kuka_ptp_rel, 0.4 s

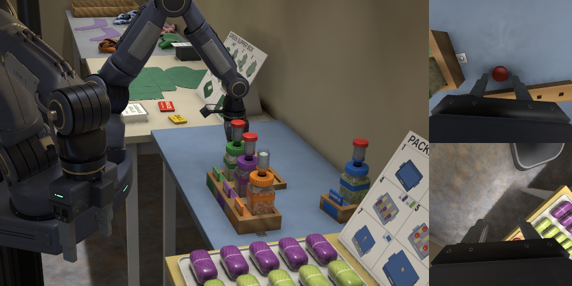R joints 37 7 2 86 -17 75 -19, 353 -502 237, 0 0 -100, 24 97 0, 76. L joints -16 35 -45 110 9 36 -11, 409 336 37, 0 0 -100, -31 95 0, 54. Torso joints 502. Base. Camera 727 -1217 742, -22 90 -39, 97 25 3

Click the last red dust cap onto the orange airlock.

L: PTP_REL {A1 2.78, A2 2.40, A3 2.28, A4 0.42, A5 1.52, A6 -3.22, A7 -1.27}
